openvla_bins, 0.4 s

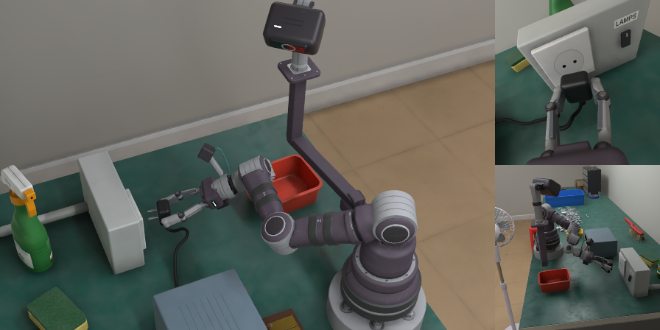R -146 86 1529, -91 38 16, -17 -69 70, 35. Camera 1209, 1 -71 -70

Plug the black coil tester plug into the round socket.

124 126 131 125 94 115 0
